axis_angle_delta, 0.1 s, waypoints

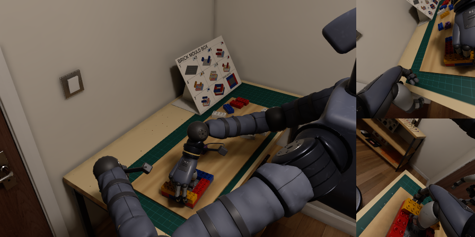R 433 179 48, 0 0 -100, -18 98 0, 26, tips 13 25 124, 23 66 125, 5 66 124, -10 43 56, -22 42 51. L 559 341 106, 0 0 -100, -76 65 0, 42, tips 15 -18 124, 23 -75 125, 7 -75 125, -10 -40 66, -21 -39 60. Camera -76 727 852, 58 -60 -55, -73 -68 -4

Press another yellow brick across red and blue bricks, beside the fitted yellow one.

right position: 0.1 -0.2 1.2; rotation: -0.08 0.65 -0.75 0.2; gripper: 3.6; thumb: 0.0 -0.7 0.0; index: 0.0 0.7 0.0; middle: 0.0 0.7 0.0; ring: 0.0 0.0 0.1; little: 0.1 -0.1 0.1
left position: 0.1 0.0 0.0; rotation: -0.38 0.37 -0.85 0.3; gripper: 4.2; thumb: 0.0 0.0 0.0; index: 0.0 0.0 0.0; middle: 0.0 -0.1 -0.1; ring: 0.0 0.0 -0.1; little: 0.0 0.0 0.0
